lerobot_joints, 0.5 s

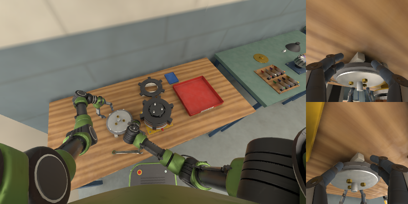R joints -56 2 89 -41 -70 -81, 403 146 854, 18 31 -93, -89 46 -1, 64, tips 0 -42 146, 12 39 146, -12 39 147. L joints 26 27 51 47 -87 111, 545 338 844, -29 -31 -91, 71 -71 2, 65, tips 0 43 145, 12 -39 146, -12 -38 146. Torso joints 728. Base. Camera 102 0 1718, 52 -2 -85, -3 -100 0
{"right_j1.pos": -56.3, "right_j2.pos": 2.1, "right_j3.pos": 88.5, "right_j4.pos": -41.1, "right_j5.pos": -70.3, "right_j6.pos": -81.2, "right_grip.pos": 50, "right_thumb_x.pos": 0.0, "right_thumb_y.pos": -41.7, "right_thumb_z.pos": 145.9, "right_index_x.pos": 11.5, "right_index_y.pos": 38.8, "right_index_z.pos": 146.2, "right_middle_x.pos": -11.5, "right_middle_y.pos": 39.2, "right_middle_z.pos": 146.6, "left_j1.pos": 26.3, "left_j2.pos": 27.0, "left_j3.pos": 51.4, "left_j4.pos": 46.5, "left_j5.pos": -87.4, "left_j6.pos": 111.4, "left_grip.pos": 51, "left_thumb_x.pos": 0.0, "left_thumb_y.pos": 43.1, "left_thumb_z.pos": 145.5, "left_index_x.pos": 11.5, "left_index_y.pos": -39.5, "left_index_z.pos": 146.4, "left_middle_x.pos": -11.5, "left_middle_y.pos": -37.9, "left_middle_z.pos": 146.2, "t1.pos": 727.6, "forward.pos": 0.0, "left.pos": 0.0, "turn_left.pos": 0.0}

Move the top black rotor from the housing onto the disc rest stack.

{"right_j1.pos": -54.6, "right_j2.pos": 1.0, "right_j3.pos": 110.1, "right_j4.pos": -37.9, "right_j5.pos": -85.4, "right_j6.pos": -95.5, "right_grip.pos": 50, "right_thumb_x.pos": 0.0, "right_thumb_y.pos": -41.1, "right_thumb_z.pos": 145.9, "right_index_x.pos": 11.5, "right_index_y.pos": 39.2, "right_index_z.pos": 146.2, "right_middle_x.pos": -11.5, "right_middle_y.pos": 40.0, "right_middle_z.pos": 146.6, "left_j1.pos": 19.5, "left_j2.pos": 20.9, "left_j3.pos": 71.0, "left_j4.pos": 47.2, "left_j5.pos": -91.8, "left_j6.pos": 125.3, "left_grip.pos": 50, "left_thumb_x.pos": 0.0, "left_thumb_y.pos": 41.2, "left_thumb_z.pos": 145.2, "left_index_x.pos": 11.5, "left_index_y.pos": -39.8, "left_index_z.pos": 146.4, "left_middle_x.pos": -11.5, "left_middle_y.pos": -39.1, "left_middle_z.pos": 146.0, "t1.pos": 727.5, "forward.pos": 0.1, "left.pos": 0.0, "turn_left.pos": 0.0}
